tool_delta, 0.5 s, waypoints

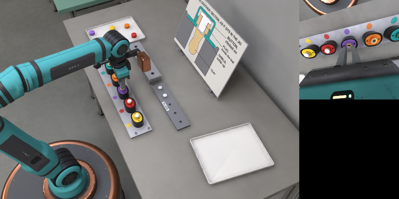R -159 1070 959, 0 100 0, -41 0 91, 16. Camera 2003, -3 78 63, 100 4 0

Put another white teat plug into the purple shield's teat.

R501501514500500499484
